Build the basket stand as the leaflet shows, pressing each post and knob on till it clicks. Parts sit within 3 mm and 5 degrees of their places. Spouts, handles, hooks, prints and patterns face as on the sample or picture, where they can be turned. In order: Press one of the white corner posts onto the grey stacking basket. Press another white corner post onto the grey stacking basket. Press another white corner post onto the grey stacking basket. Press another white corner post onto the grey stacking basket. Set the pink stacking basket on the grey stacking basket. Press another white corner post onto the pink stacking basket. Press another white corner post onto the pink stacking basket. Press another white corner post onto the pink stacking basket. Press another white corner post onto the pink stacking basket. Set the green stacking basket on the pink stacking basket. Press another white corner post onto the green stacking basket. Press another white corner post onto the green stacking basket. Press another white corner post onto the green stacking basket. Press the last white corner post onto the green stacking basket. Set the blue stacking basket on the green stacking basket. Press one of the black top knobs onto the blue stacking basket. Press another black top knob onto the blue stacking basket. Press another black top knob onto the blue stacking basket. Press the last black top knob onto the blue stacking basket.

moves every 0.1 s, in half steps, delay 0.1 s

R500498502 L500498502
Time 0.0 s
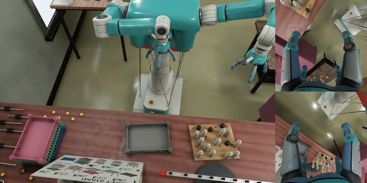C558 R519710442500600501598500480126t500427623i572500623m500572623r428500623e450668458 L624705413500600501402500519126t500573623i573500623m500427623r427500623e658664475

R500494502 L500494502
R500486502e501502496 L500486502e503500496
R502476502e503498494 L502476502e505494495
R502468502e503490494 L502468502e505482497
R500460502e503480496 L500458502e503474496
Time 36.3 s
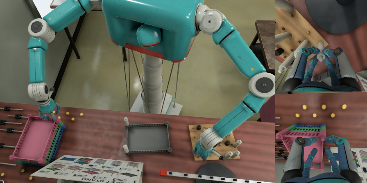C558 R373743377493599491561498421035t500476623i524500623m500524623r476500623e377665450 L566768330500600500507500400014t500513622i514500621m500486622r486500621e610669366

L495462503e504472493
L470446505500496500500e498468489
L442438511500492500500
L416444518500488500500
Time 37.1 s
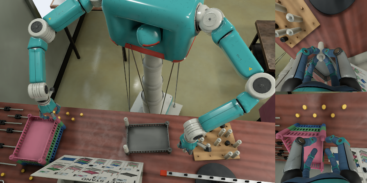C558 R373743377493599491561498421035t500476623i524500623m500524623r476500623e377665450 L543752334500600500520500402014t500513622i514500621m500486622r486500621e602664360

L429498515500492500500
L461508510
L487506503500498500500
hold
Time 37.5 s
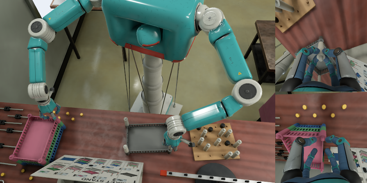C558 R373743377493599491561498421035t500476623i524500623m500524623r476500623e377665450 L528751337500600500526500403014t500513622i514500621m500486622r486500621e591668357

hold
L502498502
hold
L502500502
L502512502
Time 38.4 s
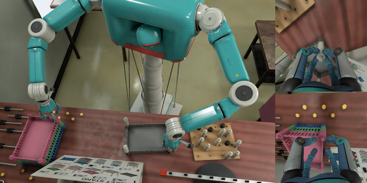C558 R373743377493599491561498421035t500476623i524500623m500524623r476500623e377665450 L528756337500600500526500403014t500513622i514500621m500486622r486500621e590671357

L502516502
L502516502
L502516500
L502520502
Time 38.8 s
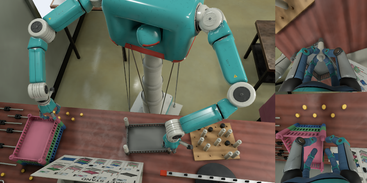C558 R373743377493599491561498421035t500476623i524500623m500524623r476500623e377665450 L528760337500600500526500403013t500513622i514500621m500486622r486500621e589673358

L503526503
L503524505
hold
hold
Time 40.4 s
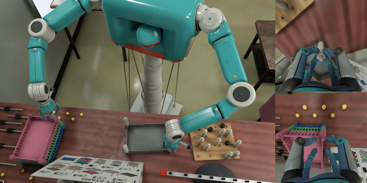C558 R373743377493599491561498421035t500476623i524500623m500524623r476500623e377665450 L528760337500600500526500403017t500515622i515500622m500485623r485500622e589672357

Lt500503499i502500499m500497499r497500499
Li502500499
Li502500500
Lt500501500m500498500r498500500
L502494500t500502501i503500501m500497501r497500501
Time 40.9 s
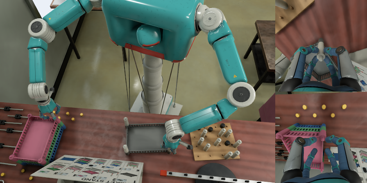C558 R373743377493599491561498421035t500476623i524500623m500524623r476500623e377665450 L528760337500600500526500403023t500518621i518500621m500481622r482500621e588672357

L502476500t500503501i503500501m500497501r497500501
L504454501t500503501i503500501r497500501
L513432505500504500500m500498501r498500501
L531424509500508500500
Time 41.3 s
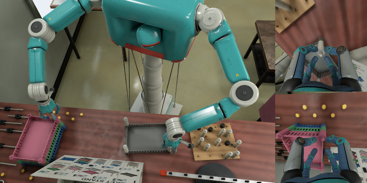C558 R373743377493599491561498421035t500476623i524500623m500524623r476500623e377665450 L528754337500600500526500403029t500521622i521500622m500479623r479500622e590670357

L562448516500512500500t500501501i501500501r499500501
L591484525500514500500
L604512528500516500500
L605526526500518500500
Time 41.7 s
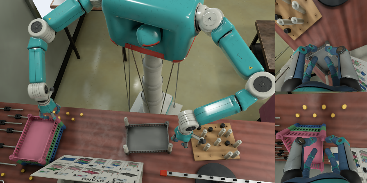C558 R373743377493599491561498421035t500476623i524500623m500524623r476500623e377665450 L543746341500600500517499401031t500522623i522500623m500478623r477500623e603661359

L603532526500518500500
L599536525500516500500
L581538521500512500500
L560538516500508500500
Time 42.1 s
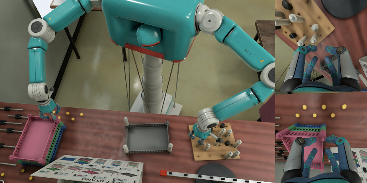C558 R373743377493599491561498421035t500476623i524500623m500524623r476500623e377665450 L565753346500600500505500400031t500522623i522500623m500478623r477500623e618658368

L531528507
L510514502
hold
hold
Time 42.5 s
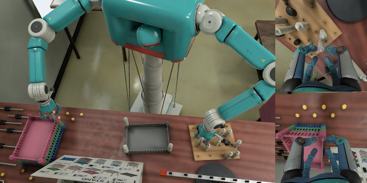C558 R373743377493599491561498421035t500476623i524500623m500524623r476500623e377665450 L570759348500600500502500400031t500522623i522500623m500478623r477500623e621659371

hold
L500516502e491508494
L500534502
L500542500
L500538500
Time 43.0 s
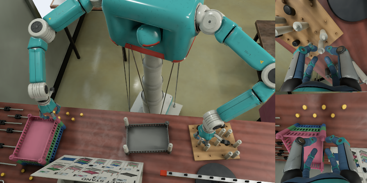C558 R373743377493599491561498421035t500476623i524500623m500524623r476500623e377665450 L570762348500600500502500400031t500522623i522500623m500478623r477500623e619661370

L502522502
hold
hold
L500498502
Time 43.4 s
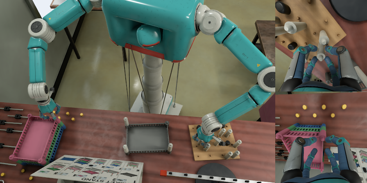C558 R373743377493599491561498421035t500476623i524500623m500524623r476500623e377665450 L570768348500600500502500400031t500522623i522500623m500478623r477500623e618665370

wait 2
Lt500491500i491500500m500508500r509500500
Lt500495499i493500498m500506498r506500498
Lt500484492i476500488m500523488r523500488
Lt500495500i495500500m500505500r505500500
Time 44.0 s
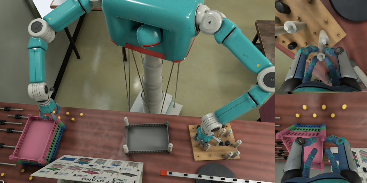C558 R373743377493599491561498421035t500476623i524500623m500524623r476500623e377665450 L570768348500600500502500400021t500517623i517500623m500482623r482500623e618665370

Lt500495498i492500497m500507498r508500497
Lt500482489i473500482m500525484r526500483
Lt500471475i461500461m500539462r539500462
Lt500469473i459500457m500540458r540500458
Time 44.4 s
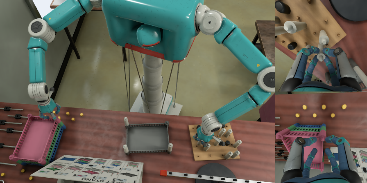C558 R373743377493599491561498421035t500476623i524500623m500524623r476500623e377665450 L570768348500600500502500400015t500514622i514500623m500485622r485500622e618665370

Lt500470475i460500459m500539460r540500460
hold
hold
L502480500
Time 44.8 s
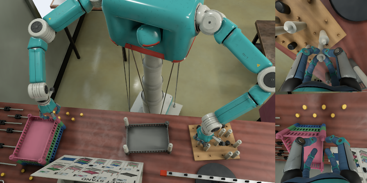C558 R373743377493599491561498421035t500476623i524500623m500524623r476500623e377665450 L570768348500600500502500400014t500513621i513500621m500486621r486500621e618665370

L497462503
L476446517500498500500
L449442534500494500500
L427450549500488500500
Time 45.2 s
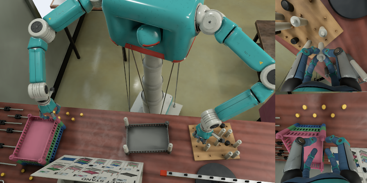C558 R373743377493599491561498421035t500476623i524500623m500524623r476500623e377665450 L568762349500600500503500400014t500513621i513500621m500486621r486500621e619661370

L415462559500484500500e466514478
L408470563500482500500
L408472563502482500500
L408474563502484500500
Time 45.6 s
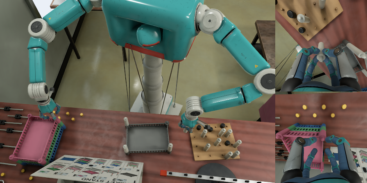C558 R373743377493599491561498421035t500476623i524500623m500524623r476500623e377665450 L548752362500600500515500401014t500513621i513500621m500486621r486500621e613663366

L412478562500484500500
L422490552500486500500
L440504540500492500500e443536489
L468510523e466520494
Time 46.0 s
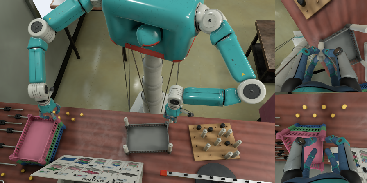C558 R373743377493599491561498421035t500476623i524500623m500524623r476500623e377665450 L530750374500600500525500403014t500513621i513500621m500486621r486500621e600673362

L491508510
hold
hold
hold
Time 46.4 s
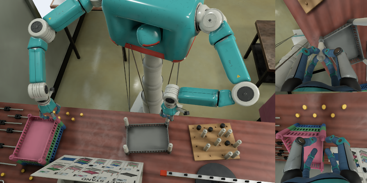C558 R373743377493599491561498421035t500476623i524500623m500524623r476500623e377665450 L528751376500600500526500403014t500513621i513500621m500486621r486500621e595676361

hold
L500514500
L500528502
L502528502
L502520502500500502500
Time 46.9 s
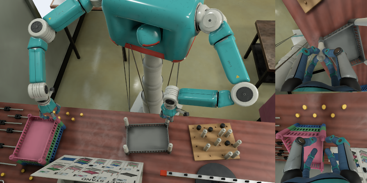C558 R373743377493599491561498421035t500476623i524500623m500524623r476500623e377665450 L528755376500600500526500403014t500513621i513500621m500486621r486500621e595678362

L500516502
L500516502
L500516500
L500518502
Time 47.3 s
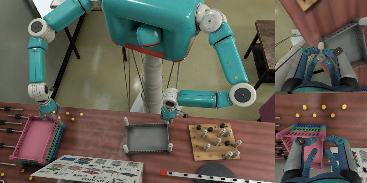C558 R373743377493599491561498421035t500476623i524500623m500524623r476500623e377665450 L528759376500600500526500403014t500513621i513500621m500486621r486500621e594681363

L502518502
L503524503
L503524503
hold
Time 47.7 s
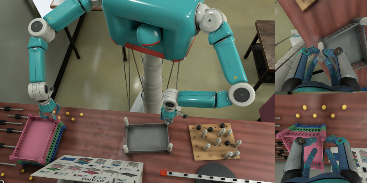C558 R373743377493599491561497421035t500476623i524500623m500524623r476500623e377665450 L527761376499600499526500403013t500513621i513500621m500486621r486500621e594682364

hold
L502506502
L502492502
L500490500
hold
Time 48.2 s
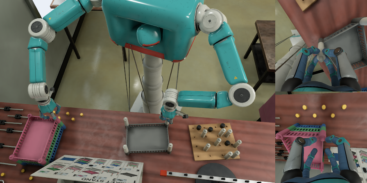C558 R373743377493599491561498421035t500476623i524500623m500524623r476500623e377665450 L527760376500600500526500403013t500513621i513500621m500486621r486500621e594682364

hold
L502494502
hold
hold
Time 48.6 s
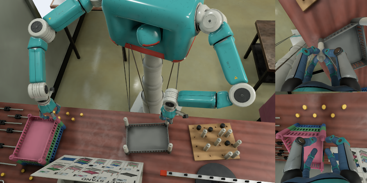C558 R373743377493599491561498421035t500476623i524500623m500524623r476500623e377665450 L527759376500600500526500403013t500513621i513500621m500486621r486500621e594681363

L500500502t500479485i470500477m500530478r530500477
L500504502t500495497i491500496m500508496r509500496
Lt500501500i501500500m500499500r499500500
Lt500502500i501500500m500498500r498500500
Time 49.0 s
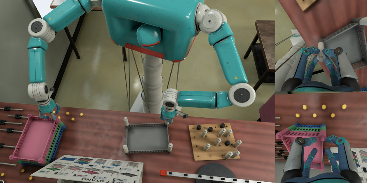C558 R373743377493599491561498421035t500476623i524500623m500524623r476500623e377665450 L527760376500600500526500403015t500514621i514500622m500486621r486500621e594682364

Lt500503500i502500500m500498500r497500500
Lm500498500
hold
hold
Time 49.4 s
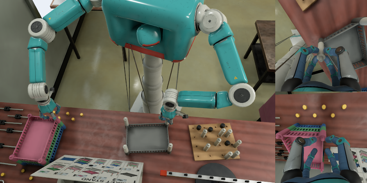C558 R373743377493599491561498421035t500476623i524500623m500524623r476500623e377665450 L527760376500600500526500403022t500518622i517500622m500482622r482500622e594682364

R502506500 L502478502e500486492
R504514501500502502500 L504454501
R504528501 L511432496t500502500i503500500m500499500r498500500
R504536501 L527424492500504500500t500503501i504500501m500497501r497500501
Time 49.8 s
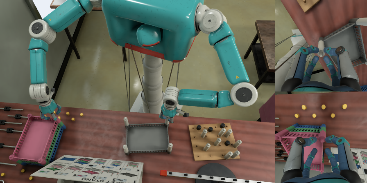C558 R373745377492599491560498420035t500476623i524500623m500524623r476500623e377666449 L528754376500600500526500403023t500518621i517500622m500482622r482500622e595679362

R502542502 L555444482500506500500t500503501i504500501m500497501r497500501
R502540502 L582474474500508500500t500503501i503500501m500497501r497500501
R502532500 L595502468500510500500t500502501e578444526
R502520500 L598518467500510500500
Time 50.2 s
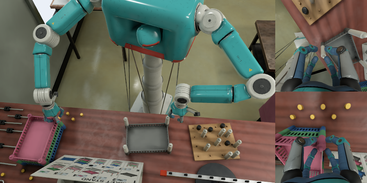C558 R374754377492599491560498420035t500476623i524500623m500524623r476500623e380671448 L541745371500600500521500402029t500522623i521500623m500479623r479500623e606668363

R500510502 L596524466500510500500i501500500
L596526466500510498500
L596526466500508498500
L591528469500508500500
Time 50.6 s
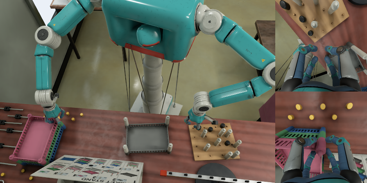C558 R374757377492599491560498420035t500476623i524500623m500524623r476500623e381673447 L562751363500600500514500401031t500523623i522500623m500478623r478500623e620658370

L575534476498506500500
L553534481498504500500
L527524490
L509512498
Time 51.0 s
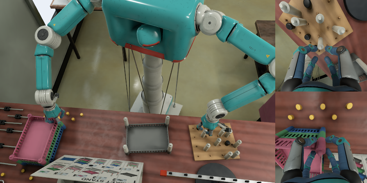C558 R374757377492599491560498420035t500476623i524500623m500524623r476500623e381673447 L576758358500600500510500401031t500523623i522500623m500478623r478500623e626655375

hold
L500500502
hold
hold
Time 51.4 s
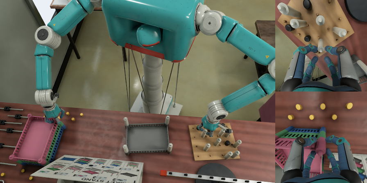C558 R374757377492599491560498420035t500476623i524500623m500524623r476500623e381673447 L576759358500600500510500401031t500523623i522500623m500478623r478500623e626656376

Rt500505500i496500500m500496500r504500500
Rt500512500i489500500m500488500r511500500
Rt500512500i489500500m500488500r512500500
Rt500504498i494500498m500494498r506500498
Rt500515490i480500487m500478486r521500487
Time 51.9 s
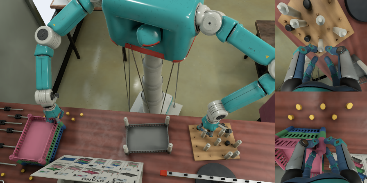C558 R374757377492599491560498420021t500484624i517500624m500518624r482500624e381673447 L576759358500600500510500401031t500523623i522500623m500478623r478500623e626656376

Rt500527480i465500471m500463469r536500470
Rt500532473i459500460m500458458r541500459
hold
Ri460500462
hold
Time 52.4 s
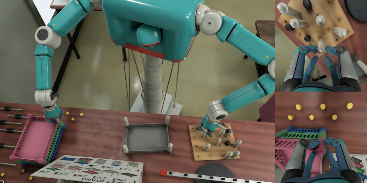C558 R374757377492599491560498420017t500486622i515500621m500516622r484500622e381673447 L576759358500600500510500401031t500523623i522500623m500478623r478500623e626656376

hold
R502494500492500506500
R502490502487500511500
R502482502490498508500
R502474500t500526480i465500471m500462467r537500468
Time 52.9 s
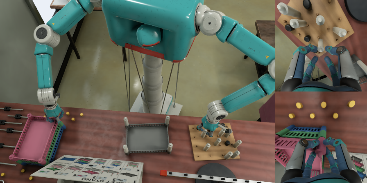C558 R374757377488598487560497420017t500486621i515500621m500516622r484500622e380672449 L576759358500600500510500401031t500523623i522500623m500478623r478500623e626656376

R500462500498500502500t500522485i470500478m500467474r532500475
R500448500t500525482i466500473m500463469r536500470
R500428500497500503500t500528479i463500469m500461464r539500464
R502410500t500531475i461500463m500458458r542500458
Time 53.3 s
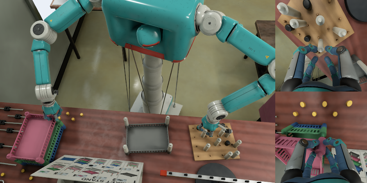C558 R374750377487598486561496421017t500485622i515500621m500516622r484500622e377668451 L576759358500600500510500401031t500523623i522500623m500478623r478500623e626656376

R507398506498500502500e476442517
R518400512r541500458e477442519
R537420525498494502500e480456526
R558446536498484502500e484472527
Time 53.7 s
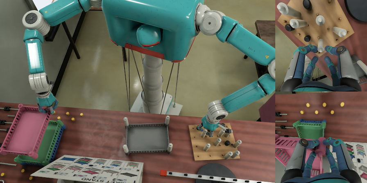C558 R376728379487598485561496421017t500486622i515500621m500516622r484500622e372657455 L576759358500600500510500401031t500523623i522500623m500478623r478500623e626656376

R567472540498474500500e485480529
R569492540498466500500 Le497494495
R568504536498462502500
R566506534498460502500
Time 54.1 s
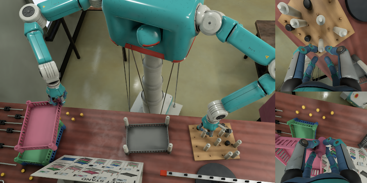C558 R391724387490598482576496436017t500486622i515500621m500516622r484500622e369652460 L576759358500600500510500401031t500523623i522500623m500478623r478500623e626656375

R569508532500460500500
R571506529498462500500
R572506525498462502500
R573508521498460502500
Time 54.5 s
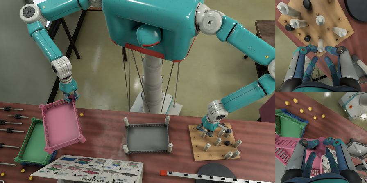C558 R405726393496598480592496460017t500486622i515500621m500516622r484500622e369653462 L576759358500600500510500401031t500523623i522500623m500478623r478500623e626656375

R575508515498462500500i461500464r541500457
R576508509498462500500
R575506503498462500500
R575506497498462500500
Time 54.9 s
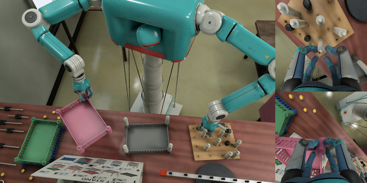C558 R421729396501598480599496488017t500486622i515500621m500516622r484500622e371657457 L576759358500600500510500401031t500523623i522500623m500478623r478500623e626656375

R574506490498462500500
R573508484496462499500
R570508479496462499500
R569508475498460500500
